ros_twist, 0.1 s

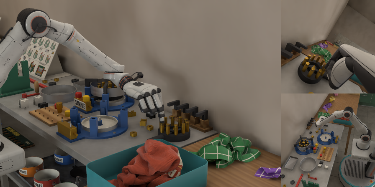R 676 -308 878, 9 -48 -87, -5 -88 48, 0, tips 30 62 114, 24 70 178, 9 62 105, -14 57 94, -32 55 85. Base. Camera -455 -1437 1513, 64 70 -31, 74 -68 -1

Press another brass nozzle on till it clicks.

twist: {linear: {x: -0.006, y: -0.109, z: 0.052}, angular: {x: 0.00, y: 0.00, z: 0.00}}
gripper: {position: 0.000}
thumb: {thumb_x: 0.000, thumb_y: 0.000, thumb_z: 0.000}
index: {index_x: 0.011, index_y: -0.019, index_z: -0.006}
middle: {middle_x: 0.000, middle_y: 0.000, middle_z: 0.000}
ring: {ring_x: 0.000, ring_y: 0.000, ring_z: 0.000}
little: {little_x: 0.000, little_y: 0.000, little_z: 0.000}
cmd_vel: {linear: {x: 0.000, y: 0.000}, angular: {z: 0.00}}
